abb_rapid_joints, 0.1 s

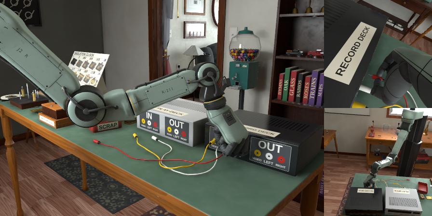R joints -15 35 73 -10 -90 65, 739 172 31, -7 39 -92, 65 -68 -34, 0, tips 22 42 128, 25 66 130, 8 54 76, -13 52 68. Torso joints 640. Base. Camera 567 -685 405, -4 97 -26, 100 4 -1
MoveAbsJ [-14.7,34.9,73.4,-10.0,-90.4,65.3], vmax, fine, tool0;
g_MoveTo 0.0;
Set_thumb [22.3,42.2,128.4];
Set_index [24.8,66.3,130.3];
Set_middle [8.0,54.3,76.0];
Set_ring [-13.3,51.6,67.7];
Set_torso [639.8];
Set_base [0.0,0.0,0.0];

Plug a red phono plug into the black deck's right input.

MoveAbsJ [-14.9,35.5,72.6,-10.2,-90.1,65.6], vmax, fine, tool0;
g_MoveTo 0.3;
Set_thumb [23.3,52.4,123.7];
Set_index [26.4,57.0,125.6];
Set_middle [8.0,53.8,76.2];
Set_ring [-13.3,51.0,68.0];
